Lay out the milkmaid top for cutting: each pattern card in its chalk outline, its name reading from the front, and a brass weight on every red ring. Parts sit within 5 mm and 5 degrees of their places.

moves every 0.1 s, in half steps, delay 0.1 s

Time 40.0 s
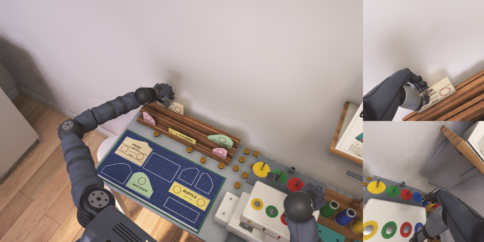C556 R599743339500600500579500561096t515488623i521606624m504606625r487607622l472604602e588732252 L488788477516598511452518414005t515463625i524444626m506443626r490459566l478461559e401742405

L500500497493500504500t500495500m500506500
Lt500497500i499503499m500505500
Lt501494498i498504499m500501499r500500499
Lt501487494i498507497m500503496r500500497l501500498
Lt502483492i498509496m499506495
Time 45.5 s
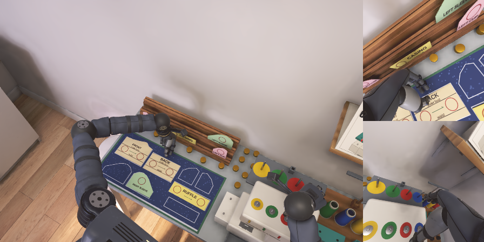C556 R599743339500600500579500561096t515488623i521606624m504606625r487607622l472604602e588732252 L487817424485586451463449422012t515467624i524440626m506440626r490460566l478461560e408747408

L499484499507500496500
L501498501
hold
hold
hold
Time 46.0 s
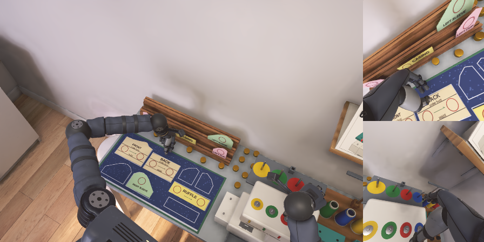C556 R599743339500600500579500561096t515488623i521606624m504606625r487607622l472604602e588732252 L487815424487587453462452421012t515467624i524440626m506440626r490460566l478461560e406746407

hold
hold
hold
L504496504509500498500t500502501i500498500m500498500
L511494509519500494500
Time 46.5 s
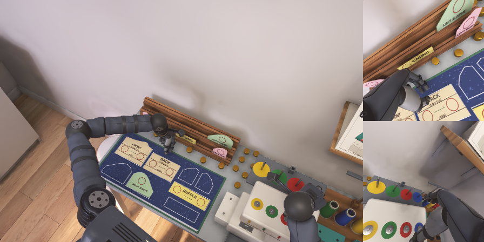C556 R599743339500600500579500561096t515488623i521606624m504606625r487607622l472604602e588732252 L487815424487588454462452421012t515467624i524440626m506440626r490460566l478461560e406746407

L518492516527502491500t500502500
L522492521532502490500
L523490522533502489500
L522490521533502489500
L523492519533502489500
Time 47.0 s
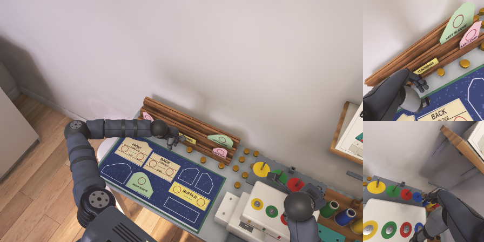C556 R599743339500600500579500561096t515488623i521606624m504606625r487607622l472604602e588732252 L493812431496598482458482411016t515469624i524438626m506438626r490460566l478461560e405746407

L523492519534502487500
L525494521536502489500
L523494522536502489500
L523496522533502489500
L522496521533502489500
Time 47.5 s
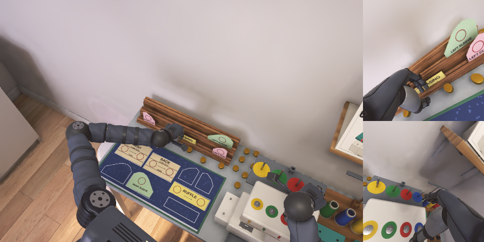C556 R599743339500600500579500561096t515488623i521606624m504606625r487607622l472604602e588732252 L500811438506599514456515412017t515469624i524438626m506438626r490460566l478461560e406748407

L522498521533502489500e514510503
L522498521533502489500
L519498518527502491500
L512500510519502494500
L505500506510502496500
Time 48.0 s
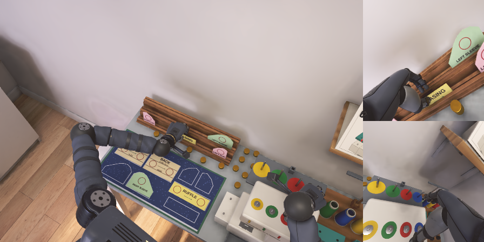C556 R599743339500600500579500561096t515488623i521606624m504606625r487607622l472604602e588732252 L506810443515591538456541420017t515469624i524438626m506438626r490460566l478461560e410752408

hold
hold
hold
L499518499
L500534497
L501540499501498501500
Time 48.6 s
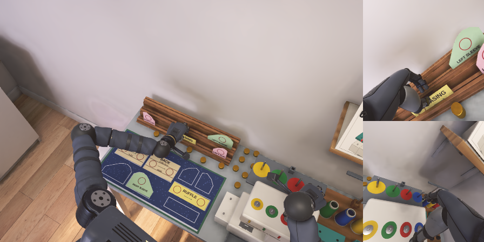C556 R599743339500600500579500561096t515488623i521606624m504606625r487607622l472604602e588732252 L506811443516591539456542421017t515469624i524438626m506438626r490460566l478461560e410752407

L501532501499498501500t500496500i500505500m500505500
L501518501493500504500t500495500i500506500m500506500
L501502504487500507500t500495500i500506500m500506500
L504496504486500508500t500495500i499506500m500506500
L501498504488500508500t500496500i499506500m500506500
